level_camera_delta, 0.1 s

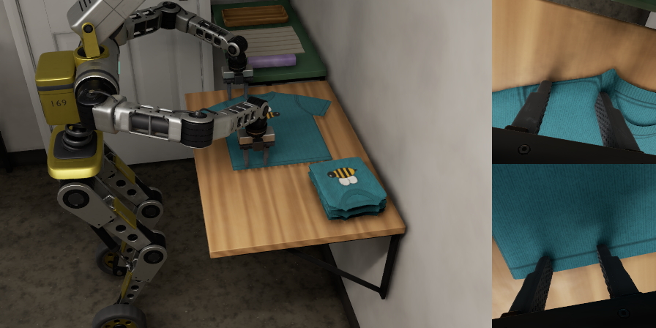R 28 1169 1446, 0 100 0, 99 0 17, 50. L -36 1169 1842, 0 100 0, 99 0 17, 50. Base. Camera 1186, 0 63 78, 100 0 0

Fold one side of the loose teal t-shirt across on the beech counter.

R500502500 L500502500
